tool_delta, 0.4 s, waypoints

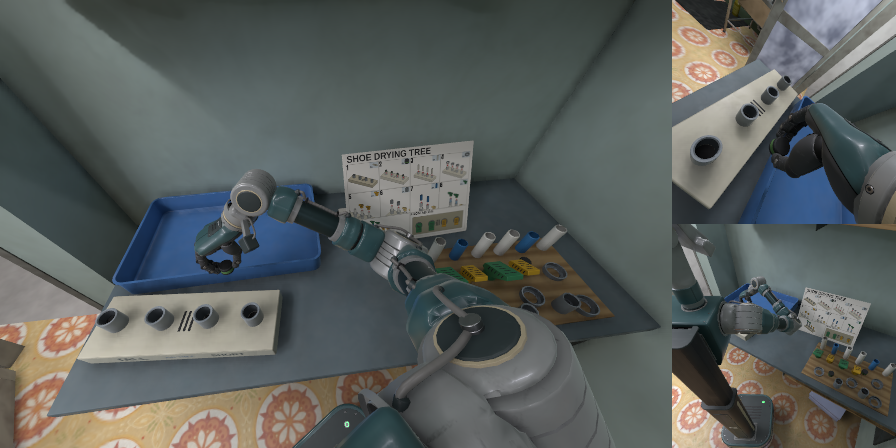R -261 490 306, -6 100 -1, -96 -6 -26, 24, tips 15 26 124, 23 65 125, 6 66 125, -10 43 56, -22 42 51. Base. Head -37 48. Camera 1475, 0 75 66, 100 0 0

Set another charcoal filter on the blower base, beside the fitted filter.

R539661513504502469485t501513497i499492498m500494498r500499500l501499501
